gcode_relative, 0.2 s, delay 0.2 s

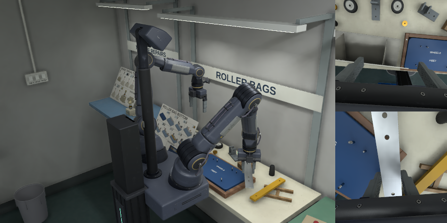R 417 -211 90, 3 4 -100, 70 -71 0, 39. L 433 205 314, 0 0 -100, 0 -100 0, 110. Base. Camera -690 -1156 1030, 51 77 -38, 82 -57 -6

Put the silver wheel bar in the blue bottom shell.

T1 G91 G1 X-0.9 Y48.9 Z3.8 A-0.9 B0.7 C14.2 S27.5
